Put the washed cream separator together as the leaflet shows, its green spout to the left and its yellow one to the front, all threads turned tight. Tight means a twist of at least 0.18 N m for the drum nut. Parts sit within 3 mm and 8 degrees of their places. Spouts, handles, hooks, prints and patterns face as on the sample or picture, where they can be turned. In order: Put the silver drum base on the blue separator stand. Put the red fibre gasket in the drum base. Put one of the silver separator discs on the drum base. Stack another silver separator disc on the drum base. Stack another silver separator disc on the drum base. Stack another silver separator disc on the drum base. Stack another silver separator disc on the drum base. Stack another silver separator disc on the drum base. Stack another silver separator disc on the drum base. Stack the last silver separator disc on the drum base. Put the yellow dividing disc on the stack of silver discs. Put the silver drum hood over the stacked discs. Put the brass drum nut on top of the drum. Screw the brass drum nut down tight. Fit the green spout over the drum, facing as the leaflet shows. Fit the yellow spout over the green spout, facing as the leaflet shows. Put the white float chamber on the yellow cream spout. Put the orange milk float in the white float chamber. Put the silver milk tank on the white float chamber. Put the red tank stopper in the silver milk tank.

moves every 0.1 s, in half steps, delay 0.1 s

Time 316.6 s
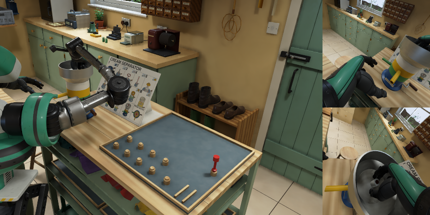C527 R394630585497600501486499599033t516522624i524570625m506569625r490540564l479539559e457615508 L345644567580558511514500401086t515504624i524403625m506403626r490459566l478461560e247664502

R500444500502500500500t499501500
R500414500t500502500
R502396496t500499500i500504500m500504500e474456513
R516396487500502500500e482456503
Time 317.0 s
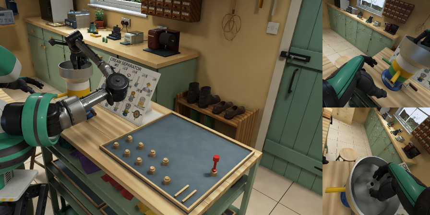C527 R394617585497600502486498599033t515522624i524570625m506570625r490540566l479539559e453609511 L345644567580558511514500401086t515504624i524403625m506403626r490459566l478461560e247664502

R535410473500506500500e494464492
R561446456500508500500e525486467
R584482443500508498500
R592504435500510498500
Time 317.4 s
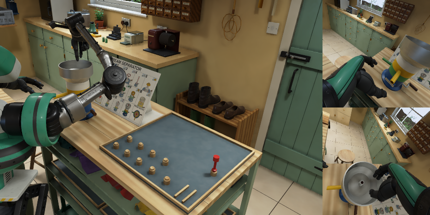C527 R403601578497600502491498600038t515520624i524574625m506573625r490540566l479539559e458605504 L345644567581558511514500401086t515504624i524403625m506403626r490459566l478461560e247663501

R590520433498512500500
R588526435498512500500
R586530437498512500500
R586530437498512500500
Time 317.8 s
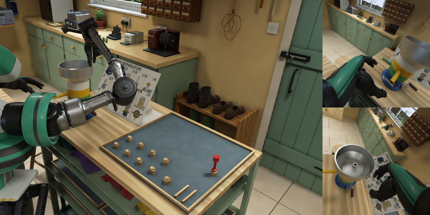C527 R423606563497600502499498600038t515520624i524574625m506573625r490540566l479539559e469613488 L345644567581558511514500401086t515504624i524403625m506403626r490459566l478461560e247663501

R588530437498514498500
R588530437498514498500
R586530437498514500500
R586530437498514500500
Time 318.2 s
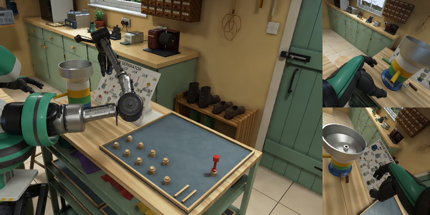C527 R442612549498600502509499600038t515520624i524574625m506573625r490540566l479539559e475621468 L345644567581558511514500401086t515504624i524403625m506403626r490459566l478461560e247663501

R586530437498516500500e505538412
R588530437498516498500e498542420
R588530439500516498500
R586528439500516500500
